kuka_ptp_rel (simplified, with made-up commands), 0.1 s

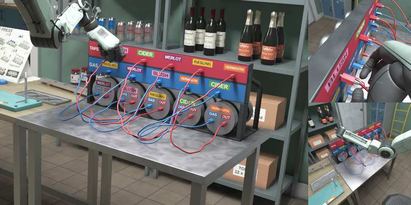R joints -25 42 66 -37 -97 117, 779 172 233, 46 12 -88, 0 -99 -14, 12, tips 22 35 129, 23 78 130, 8 53 90, -13 48 80. Torso joints 758. Base. Camera -730 -988 558, 82 51 -25, 54 -84 7

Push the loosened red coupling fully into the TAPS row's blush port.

GRIP(8.0)
SET_thumb({thumb_x 0.0, thumb_y 2.0, thumb_z 0.0})
SET_index({index_x 0.5, index_y -2.4, index_z 0.0})
